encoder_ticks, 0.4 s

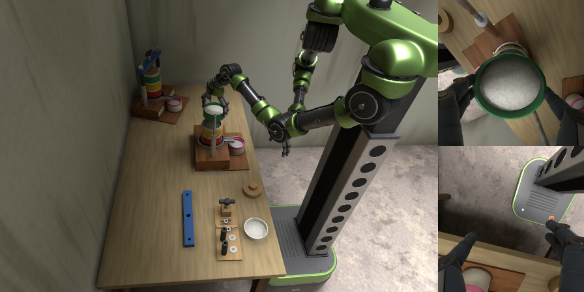R joints -71 -53 126 -26 -104 -41, 121 -251 75, 0 0 -100, -38 93 0, 115, tips 0 -67 145, 12 65 147, -12 65 147. L joints -56 38 73 -14 -73 -160, 471 -312 280, 0 0 -100, 82 -57 0, 104, tips 0 59 145, 12 -62 147, -12 -62 147. Torso joints 649. Base. Camera 612 874 1135, -11 -73 -68, -99 10 6
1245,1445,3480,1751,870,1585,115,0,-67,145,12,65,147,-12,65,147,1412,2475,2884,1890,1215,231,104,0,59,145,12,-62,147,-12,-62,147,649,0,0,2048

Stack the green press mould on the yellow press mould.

1244,1445,3480,1751,870,1586,115,0,-67,145,12,65,147,-12,65,147,1426,2455,2863,1896,1257,227,89,0,40,146,12,-46,149,-12,-45,149,649,0,0,2048
